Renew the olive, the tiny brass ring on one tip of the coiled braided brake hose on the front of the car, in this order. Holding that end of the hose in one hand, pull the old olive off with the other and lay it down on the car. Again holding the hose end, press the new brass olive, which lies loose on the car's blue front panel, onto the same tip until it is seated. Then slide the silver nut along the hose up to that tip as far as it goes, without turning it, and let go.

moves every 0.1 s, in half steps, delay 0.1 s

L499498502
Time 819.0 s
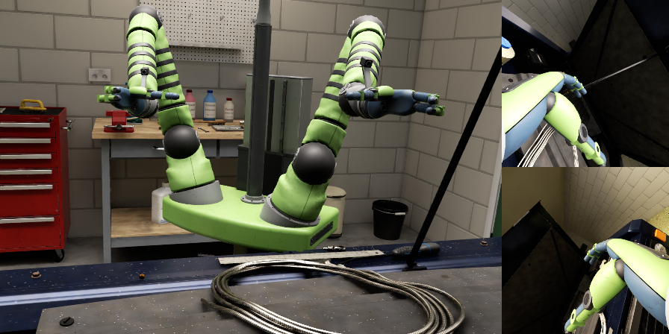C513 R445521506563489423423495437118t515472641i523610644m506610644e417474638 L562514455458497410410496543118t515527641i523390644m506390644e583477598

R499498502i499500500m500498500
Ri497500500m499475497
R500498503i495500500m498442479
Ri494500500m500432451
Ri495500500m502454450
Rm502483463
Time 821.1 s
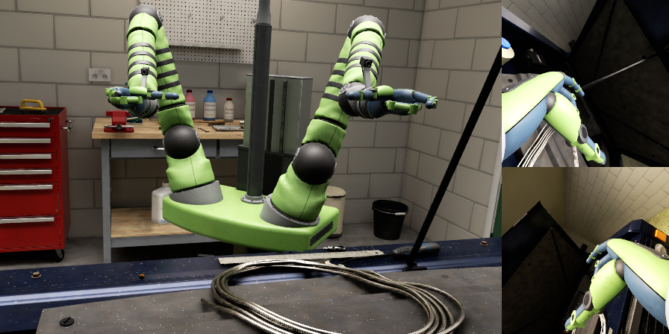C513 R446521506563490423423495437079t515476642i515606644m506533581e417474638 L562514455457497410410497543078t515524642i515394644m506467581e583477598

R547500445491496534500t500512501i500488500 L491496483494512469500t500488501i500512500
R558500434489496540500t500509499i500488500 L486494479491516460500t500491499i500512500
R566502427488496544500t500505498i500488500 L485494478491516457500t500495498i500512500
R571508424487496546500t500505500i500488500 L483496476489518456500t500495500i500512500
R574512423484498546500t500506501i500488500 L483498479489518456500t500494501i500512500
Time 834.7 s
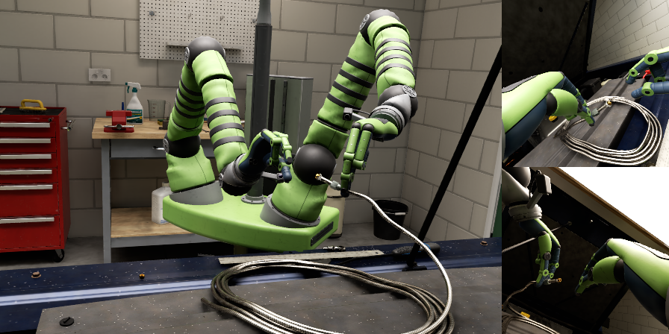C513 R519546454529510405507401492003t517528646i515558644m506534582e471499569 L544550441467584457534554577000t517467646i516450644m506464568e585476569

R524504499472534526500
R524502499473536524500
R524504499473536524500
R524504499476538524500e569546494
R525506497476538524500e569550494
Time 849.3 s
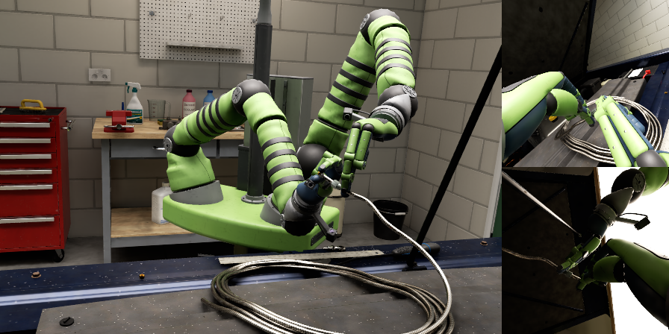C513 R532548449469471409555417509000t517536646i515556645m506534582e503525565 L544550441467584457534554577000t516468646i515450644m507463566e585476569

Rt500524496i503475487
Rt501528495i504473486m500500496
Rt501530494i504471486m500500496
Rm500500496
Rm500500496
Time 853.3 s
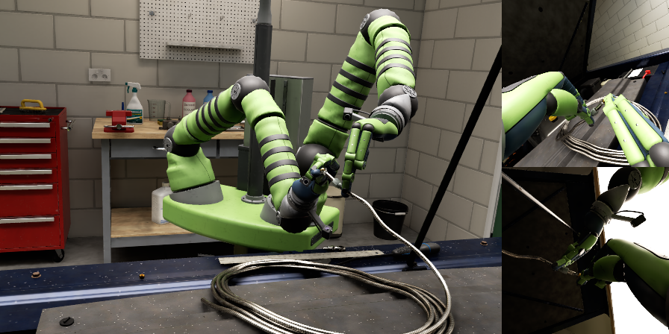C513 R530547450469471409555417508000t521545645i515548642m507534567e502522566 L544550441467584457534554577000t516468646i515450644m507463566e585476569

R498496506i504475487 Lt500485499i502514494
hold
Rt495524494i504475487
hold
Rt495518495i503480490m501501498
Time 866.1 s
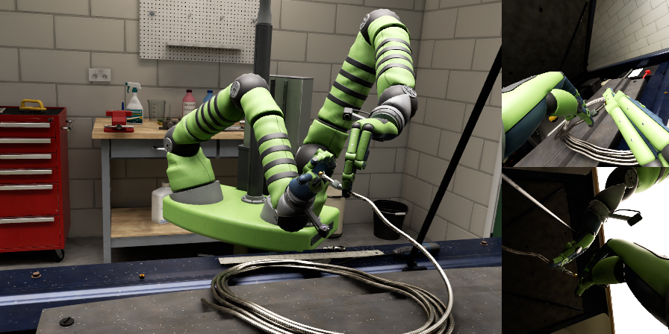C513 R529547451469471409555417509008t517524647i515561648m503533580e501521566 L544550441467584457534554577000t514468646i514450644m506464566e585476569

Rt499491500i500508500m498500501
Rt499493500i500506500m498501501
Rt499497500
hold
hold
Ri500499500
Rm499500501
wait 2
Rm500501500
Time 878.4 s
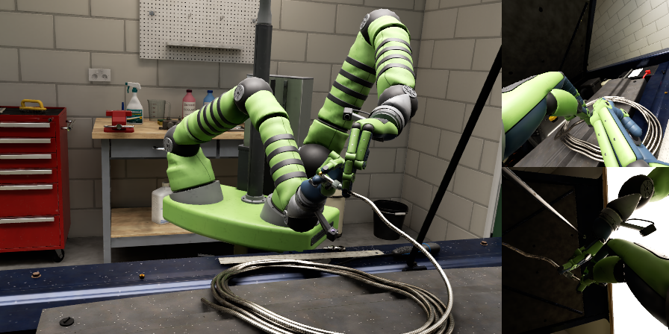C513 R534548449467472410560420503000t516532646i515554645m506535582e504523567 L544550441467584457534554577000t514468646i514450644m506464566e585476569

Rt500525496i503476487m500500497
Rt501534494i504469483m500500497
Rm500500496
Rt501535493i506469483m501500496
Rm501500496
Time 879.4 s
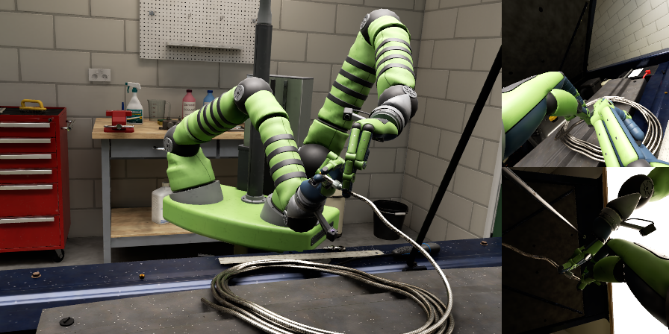C513 R534548449467472410560420503000t516536646i516553644m507536578e504523567 L544550441467584457534554577000t514468646i514450644m506464566e585476569

hold
hold
hold
R495498506
R491496508
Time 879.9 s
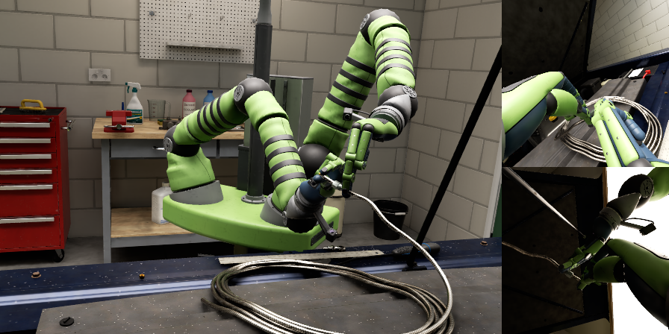C513 R533548449467472410560420503000t516537646i516553644m507536577e504524566 L544550441467584457534554577000t514468646i514450644m506464566e585476569

R488494511
R488492511
R490492510 Lt502481498i504518492m501500500
Rt500531493m500500496 Lt502477497i504520490
Lt502474496i504523488
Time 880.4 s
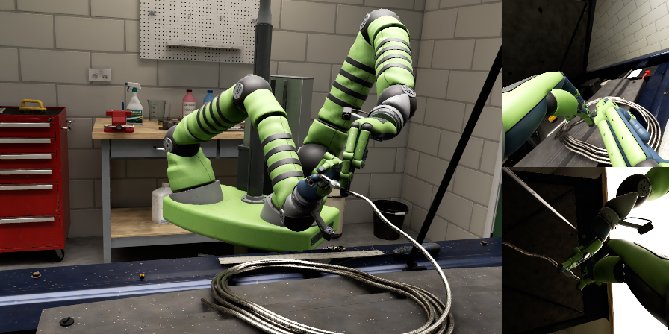C513 R532548450467472410560420503000t517537647i516554645m507536577e503522567 L544550442466584457534554577000t515468646i515450644m506464566e585476569

Lt501470495i502526486
Rm500500496 Lt503467495i505528485
Lt503465494i506529484
hold
R495494506m500500496
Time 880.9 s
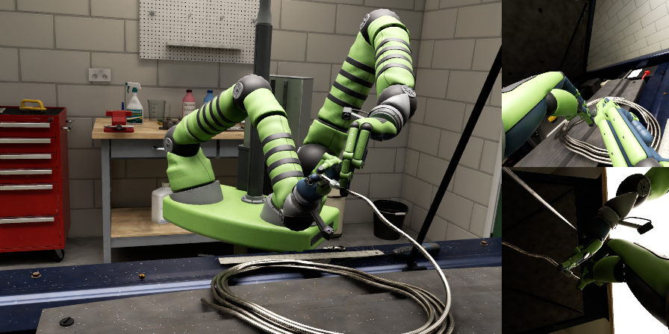C513 R532548450467472410560420503000t517537646i516553645m506536573e503522567 L543550442466584457534554577000t515467646i515450644m507463566e585476569

R492492507
R491492508
Rm501501496
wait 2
R492494507497502495500
R491494508493502492500m500500497
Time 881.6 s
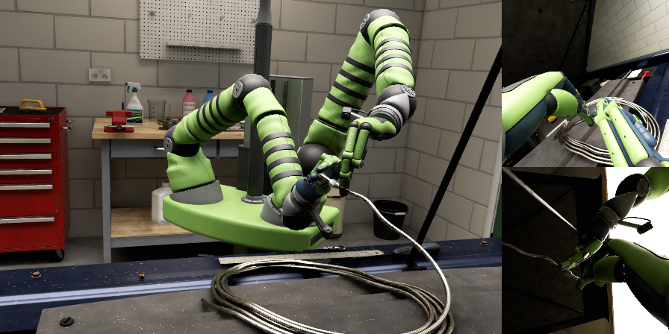C513 R532548450468472410560420503000t518537646i516553645m507536570e503521567 L543550442466584457534554577000t515467646i515450644m507463566e585476569

R491494508492502491500
hold
hold
hold
R499498502500500500500
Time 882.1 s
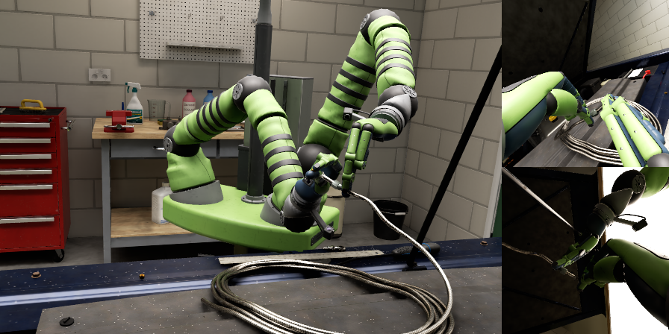C513 R531547451466470411557418505000t515536646i516553645m506536569e503522567 L544550441467584457534554577000t514467646i514450644m507463566e585476569

hold
hold
R496496505t503525496i503472486m501500497
Rt502521497i502476488
Rt502517498i502479490
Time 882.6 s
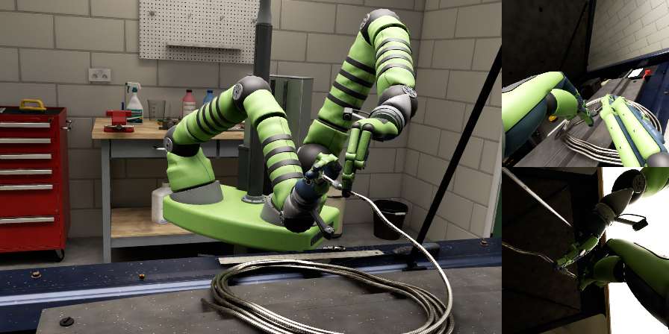C513 R531547451466471411557418505000t515536646i516553645m506536568e503523567 L544550441467584457534554577000t514467646i514450644m507463566e585476569

R499496504t500515498i504481492
Rt499513499i504482493
Rt498512499i503484493
Rt498512499i502484493
Ri502485494
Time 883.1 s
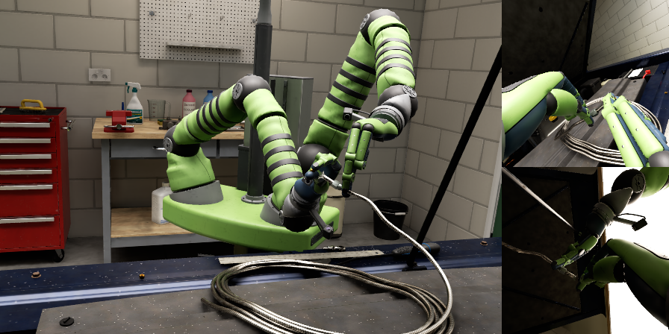C513 R530547451466470411557418505000t517535646i515553645m507536568e503522567 L544550441467584457534554577000t514467646i514450644m507463566e585476569

R493498505501498498500t499511499i502486494
R484498507507494498500
R470498512515486494500
R455500515523480493500
R444502519530474491500
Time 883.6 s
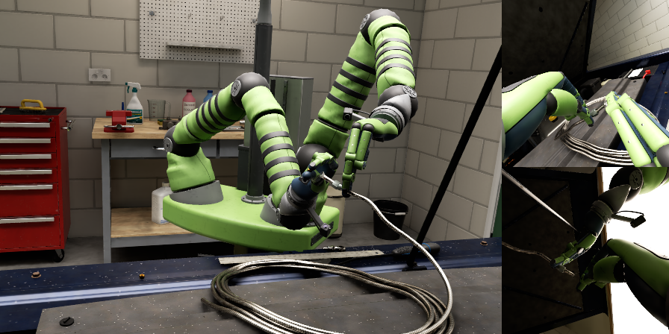C513 R529547452468474409556417504000t517534646i514553644m507536568e501519567 L544550441467584457534554577000t514467646i514450644m507463566e585476569

R435502520534470489500
R434502522536468488500
R433502520536468488500
R435502517537470489500
R440500511537470489500
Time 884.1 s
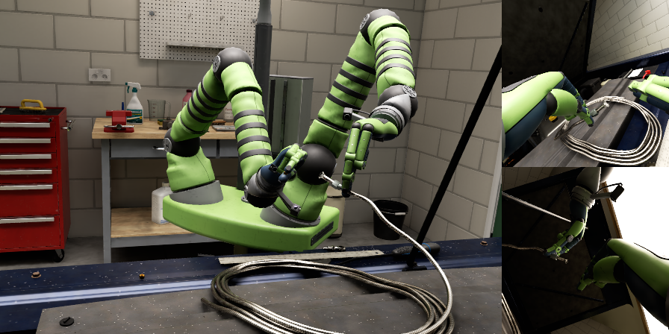C513 R518549454486497401550414496000t517534646i514553644m507536568e487503572 L544550442467584457534554577000t514467646i514450644m507463566e585476569

R446498503540472488500
R453496498542474490500t498511499
R459494493542476490500
R461494492543478491500
R462494490544478489500
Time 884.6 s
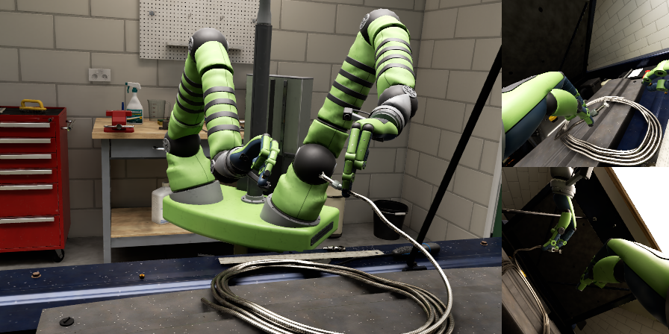C513 R509551454504521402546413483000t516534646i514553644m507536568e471492576 L544550441467584457534554577000t514467646i514450644m507463566e585476569

R460492489546480491500
R459492488546484491500
R460490486547488492500
R460490486548490495500
R460488486548492495500
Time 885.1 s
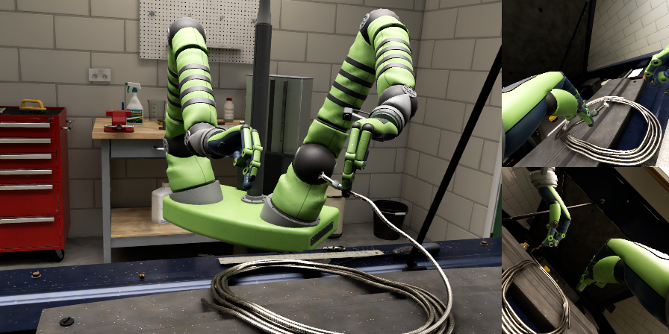C513 R502552452520552417545420460000t516534646i514553644m507536568e456486580 L544550441467584457534554577000t514467646i514450644m507463566e585476569

R458490485548496495500e432498502
R458490485549500496500e428506494
R461492484547504496500
R464492484541506500500
R469492488536508500500
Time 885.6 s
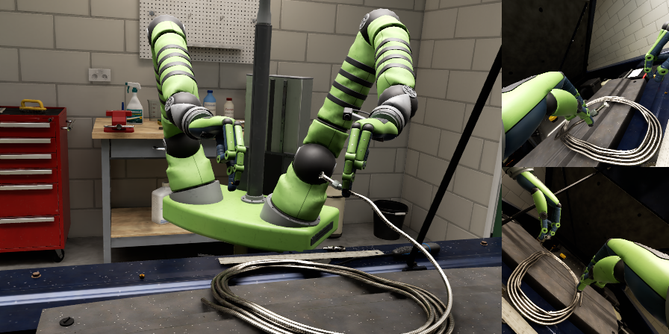C513 R495552449523576439544436437000t516534646i514553644m507536568e442486580 L544550441467584457534554577000t514467646i514450644m507463566e585476569

R468490485534512499500
R464488484536516500500e401560457
R460488483538520500500
R463490486540522501500
R466494488540526501500
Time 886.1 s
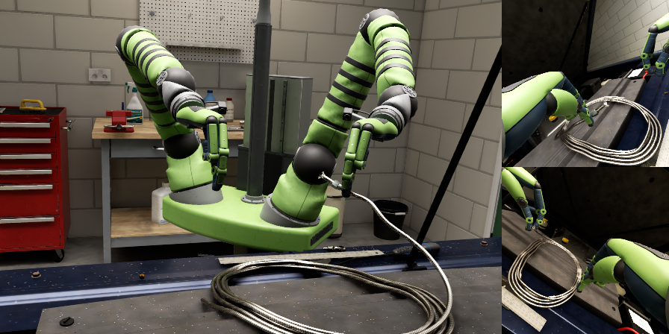C513 R487551446518589459538455419000t516534646i514553644m507536568e423495573 L544550441467584457534554577000t514467646i514450644m507463566e585476569

R469496488539528503500
R467500487539532503500
R468506485536534503500
R470518486533536503500
R472532488529538505500
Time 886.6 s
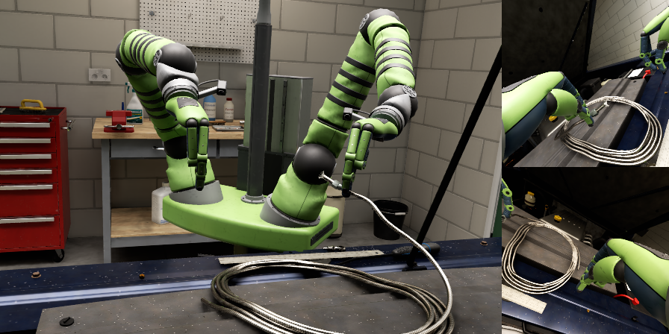C513 R480552444511598482520480404000t516534646i514553644m507536568e427501565 L544550441467584457534554577000t514467646i514450644m507463566e585476569

R470544489528540507500
R470554489525542507500
R470558489525542507500
R472560488522542507500
R475566490521536506500
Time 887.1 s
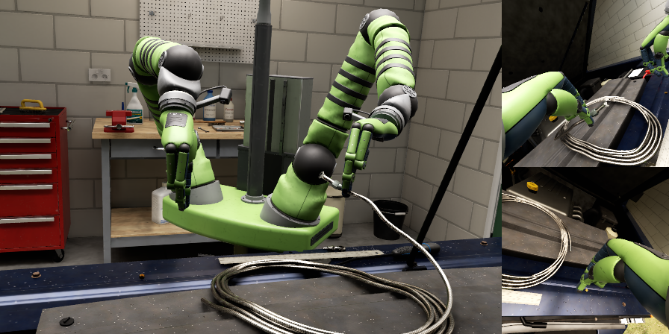C513 R474561442505600499493500400000t516534646i514553644m507536567e437507558 L544550441467584457534554577000t514467646i514450644m507463566e585476569

R482574493513526506500t497511499
R488574498509516505500
R494564501
R498546503
hold
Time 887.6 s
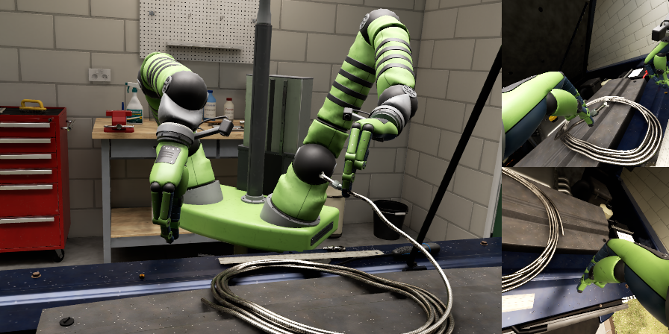C513 R471575440502600509476509403000t515534646i514553644m507536567e443514552 L544550441467584457534554577000t514467646i514450644m507463566e585476569

R498510503
hold
hold
hold
R500514503
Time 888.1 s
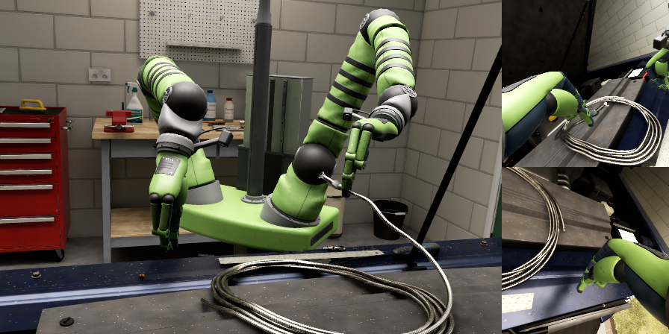C513 R470579440502600509475509404000t515534646i514553644m507536567e443515552 L544550441467584457534554577000t514467646i514450644m507463566e585476569

R500528503
R500538503e491512493
R499534504
R499526504
R499520504
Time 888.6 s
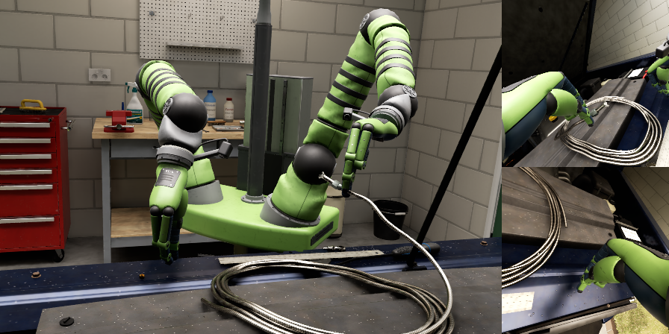C513 R471584441502600509475509404000t515534646i514553644m507536567e442516551 L544550441467584457534554577000t514467646i514450644m507463566e585476569

R499516502
R499514502
hold
R499504504
R499500504t499511499
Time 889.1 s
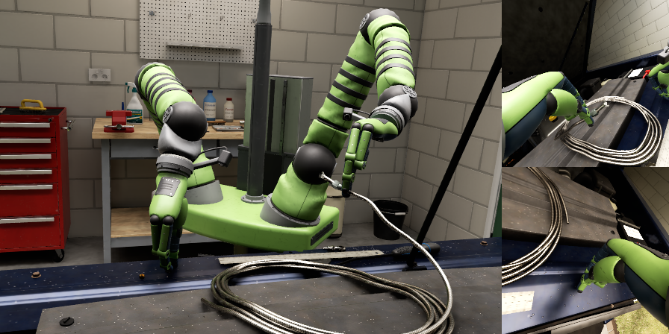C513 R471588440502600509475509404000t515534646i514553644m507536567e442517550 L544550441467584457534554577000t514467646i514450644m507463566e585476569

hold
hold
R500502503
R500504503
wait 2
Rt500506500i501493498m500500499
R499504504t500501500i500500501m500500499
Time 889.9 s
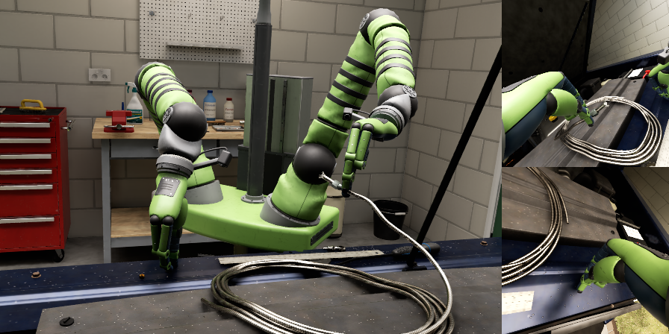C513 R471588440502600509475509404000t515533646i515552644m507536567e442516550 L544550442467584457534554577000t514467646i514450644m507463566e585476569

Rt500499500i500501500m500500499
Rt499499500i500502500m500500499
Rt499498500i500503500
Rt499497500i500504500
R500504503t499493500i500506500m501498503
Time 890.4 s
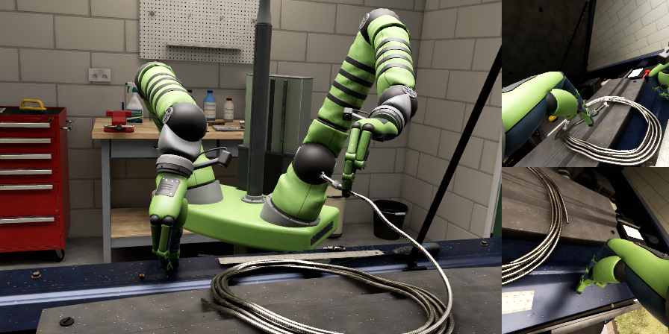C513 R470588441502600509475509404000t516531646i515553643m506535568e442516550 L544550442467584457534554577000t514467646i514450644m507463566e585476569

Ri500507501m501496505
Rt498493500m500499509
Rt497494500i500506502
Ri500506502m500501506
Rt498498500i500503502m500501507
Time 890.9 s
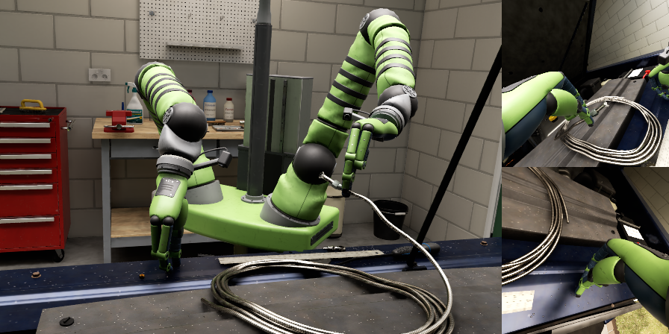C513 R471588441502600509475509404005t516524647i515556643m506533575e442516550 L544550442467584457534554577000t514467646i514450644m507463566e585476569

Rt499506500i500498499m500501505
Rt500515500i501490497m501501501
Rt501523499i502483493m501500496
hold
Rt498493500i498510504m500500503
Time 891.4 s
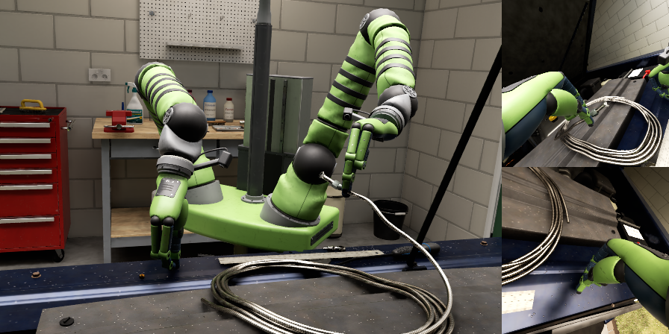C513 R471588441502600509475509404000t517532647i517548640m507534576e442517550 L544550442467584457534554577000t514467646i514450644m507463566e585476569

Rt498491499i498511504m500500506
Rt497491499i498512505m500499504
Rt497493499i499506502m500500503
hold
R499494502t498498500
R499484502t498500500i499506502
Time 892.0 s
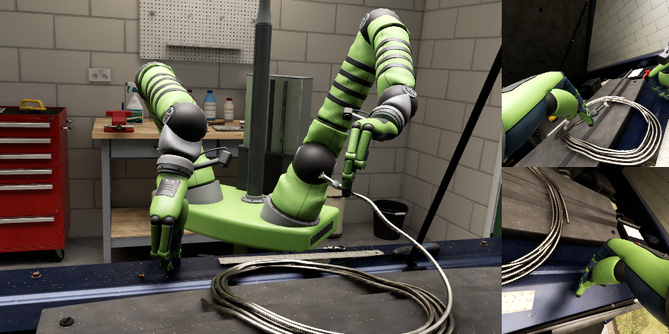C513 R471588441502600509475509404004t516525647i515554643m506533578e442516550 L544550442467584457534554577000t514467646i514450644m507463566e585476569

R499474502t499501499m500501503
R498466503t499504500i500496499
R488460498t499509500i501488496m500501499
R476458491t499499500i501497499m500500502
R458468479
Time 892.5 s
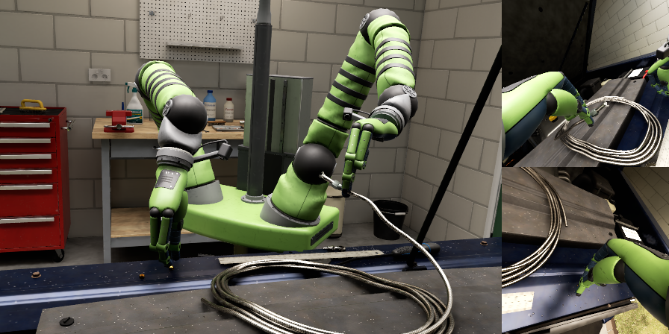C513 R470584440502600509475509404000t516529647i515554643m506534578e442516551 L544550441467584457534554577000t514467646i514450644m507463566e585476569

R443484469m500500503
R437496467
R441500471m500500502
R461500482
Rt499500499m500500503
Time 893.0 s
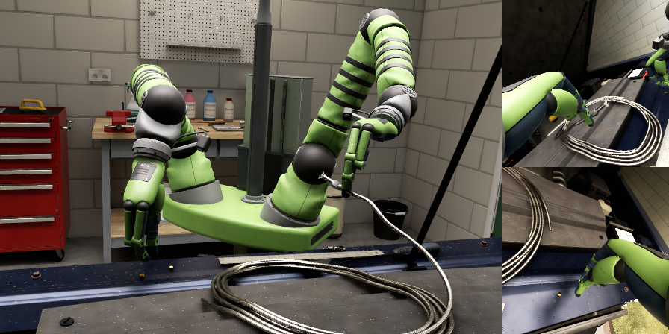C513 R460580434502600509475510404003t516526647i516556644m506533579e440521548 L544550441467584457534554577000t514467646i514450644m507463566e585476569

R493498499
Rt499499499
hold
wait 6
R504510501
R508520499
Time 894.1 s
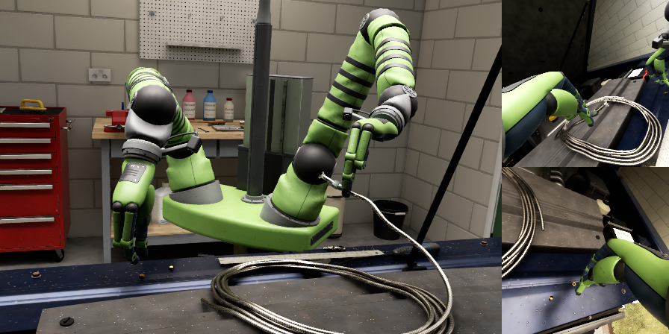C513 R458580433502600509475509404001t517529646i516556644m506533580e440523547 L544550441467584457534554577000t514467646i514450644m507463566e585476569

R510528500m500500502
R507526501
R504520501t499497498
R503518502
R500516503
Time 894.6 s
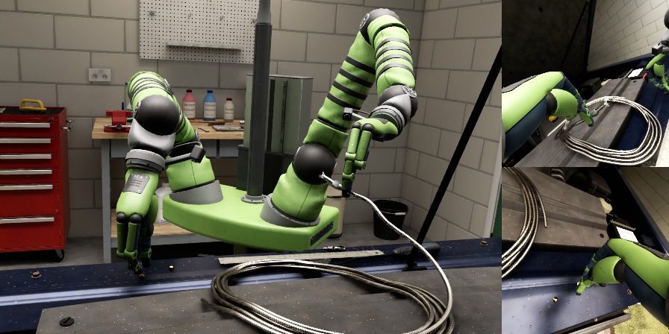C513 R459585432502600509475509404001t517529646i516556644m506533581e440525546 L544550441467584457534554577000t514467646i514450644m507463566e585476569

R499514504
hold
Rt498494499
hold
Ri499500500
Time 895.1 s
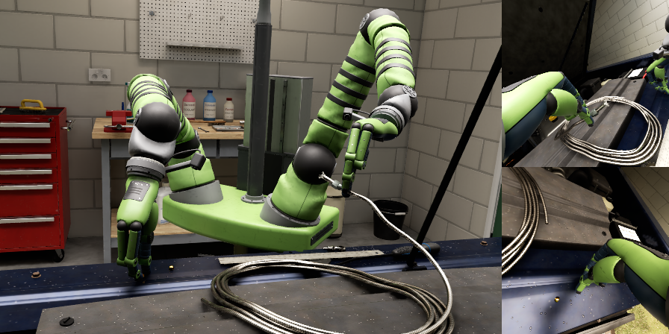C513 R459588432502600509475509404000t517531646i516556644m506533581e440525546 L544550441467584457534554577000t514467646i514450644m507463566e585476569

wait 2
Rt499505498i500496500
hold
Rt498505498i500495500
Rt498500499i500497499
R500500503t498503499i501494497m500500497
